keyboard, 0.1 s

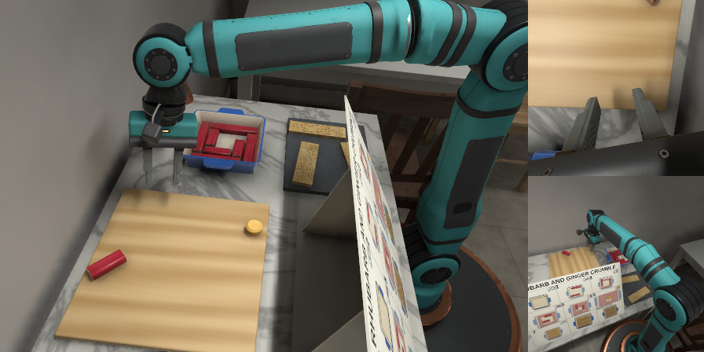R -149 515 518, -8 98 -19, -97 -12 -20, 38. Base. Camera 606, 5 69 72, 100 -7 0

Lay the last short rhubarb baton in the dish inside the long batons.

> a5 s9 e4 l1
